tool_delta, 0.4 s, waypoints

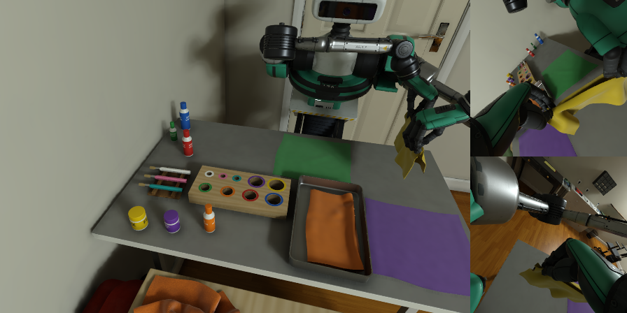R 561 454 803, -1 100 0, 93 0 -37, 0, tips 15 41 126, 21 53 126, 2 48 124, -13 47 122, -28 49 110. L 495 452 635, 0 100 -1, 93 0 -36, 0, tips 14 -46 121, 24 -56 125, 5 -59 126, -13 -51 122, -28 -53 109. Base. Camera 630, 1 61 79, 100 -1 0

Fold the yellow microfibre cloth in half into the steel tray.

R500500501500500500500t506545475i497473487m502491495l500500500 L498500501500500500500t506470482i495520490m500513494r500500500l500500500 B559485492
